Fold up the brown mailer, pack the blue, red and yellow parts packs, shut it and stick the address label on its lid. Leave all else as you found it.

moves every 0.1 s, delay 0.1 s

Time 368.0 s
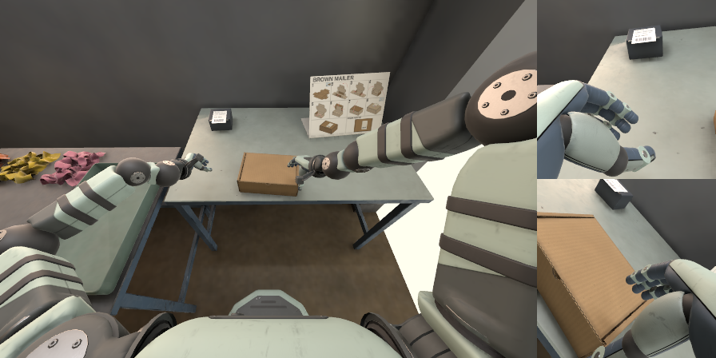C552 R528618351478597504474490596081t513490603i518589604m503589606r489590602e565518289 L446624366552578534554500416027t513480605i518441605m504441606r489441603e389582276 E500552

B513503500
B522505500
B531507499
B539509499
B545511499
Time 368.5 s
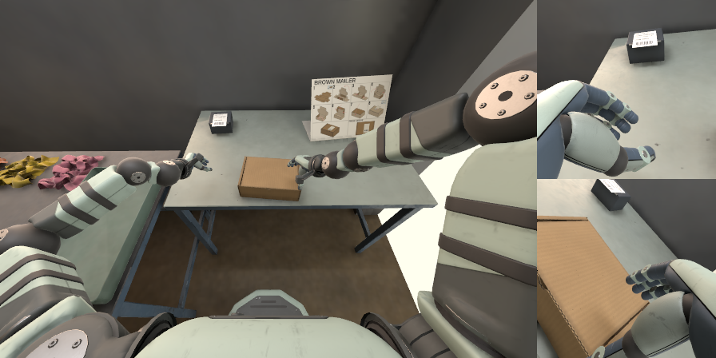C552 R528618352478597504474490596081t513490603i518589604m503589606r489590602e565518290 L446624367552578534554500416027t513480605i518441605m504441606r489441603e389582278 E500552

B549512499
B552512499
B553512499
B553512499
B551512499
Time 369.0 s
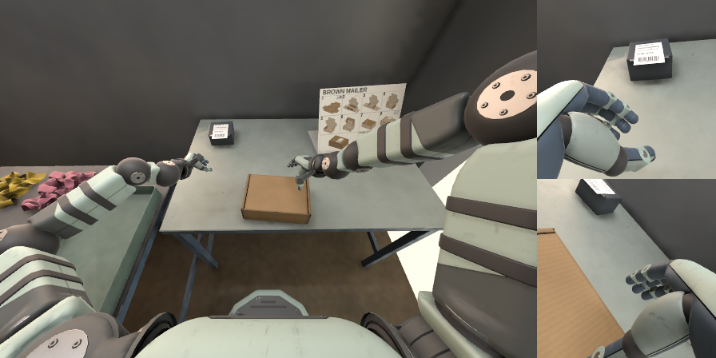C552 R528618351478597504474490596081t513490603i518589604m503589606r489590602e565518289 L446624366552578534554500416027t513480605i518441605m504441606r489441603e389582277 E500552

B547511499
B541509499
B534508499
B526506500
B518504500
